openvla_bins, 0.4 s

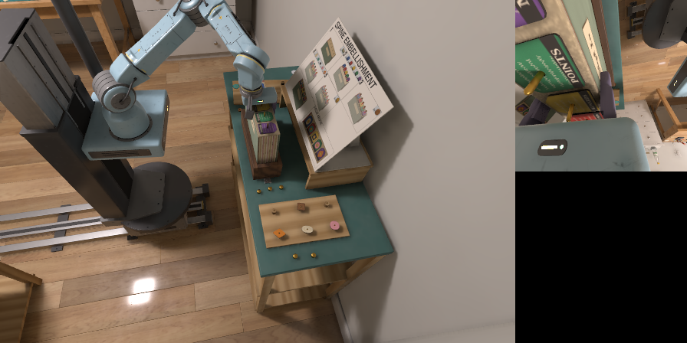R -22 -192 947, -3 56 83, -98 13 -12, 68. Base. Camera 1670, 4 -55 -83

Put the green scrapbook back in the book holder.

129 138 143 128 128 128 206 128 128 128
